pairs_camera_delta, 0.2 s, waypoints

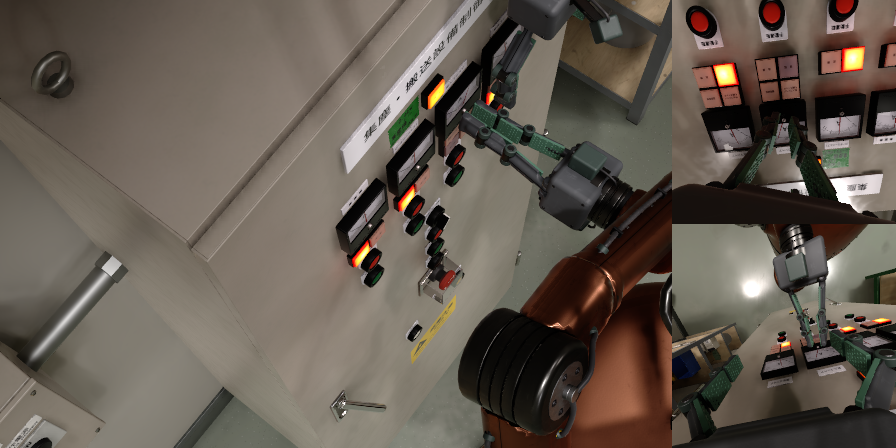R 248 -202 1277, 9 35 93, -62 75 -23, 138. L 188 -132 1366, -79 -55 28, -60 57 -56, 18. Camera 2925, -9 -35 -93

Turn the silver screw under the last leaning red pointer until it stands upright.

R: position x=-1 y=+1 z=+0 | L: position x=-6 y=-6 z=+2 rotation rx=-0.5 ry=+0.2 rz=+0.6
